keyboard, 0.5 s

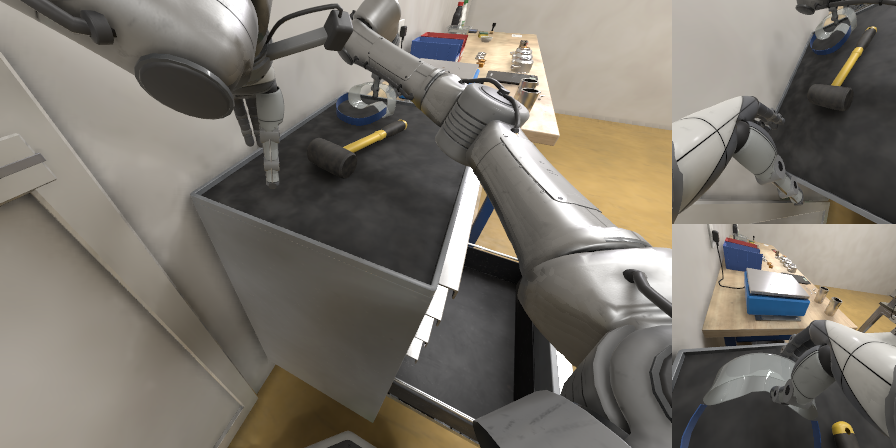R 141 248 829, -17 94 30, 87 0 50, 38, tips 14 22 134, 25 76 135, 7 77 135, -11 74 131. L -96 196 354, 0 100 0, 30 0 -95, 104, tips 9 10 133, 25 -112 135, 6 -113 135, -11 -113 131. Camera 904, 0 69 73, 100 0 0

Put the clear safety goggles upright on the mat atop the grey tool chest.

R> d1 z2 thumb 0 -23 5 index 2 13 3 middle 0 7 2 ring 0 4 1
